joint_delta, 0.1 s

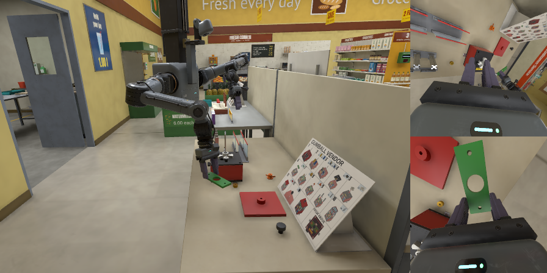R joints 88 75 -101 95 -68 -10 -46, 478 -511 152, 19 -9 -98, -42 -91 0, 49. L joints 116 44 -102 137 -56 -7 46, 407 52 342, 37 -43 -82, 53 -63 57, 20. Torso joints 423. Base. Camera 885 -1326 631, -44 84 -32, 89 46 -3

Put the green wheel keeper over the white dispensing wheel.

R547484503577426491648490 L502500500500500502501500 T499 B500500500
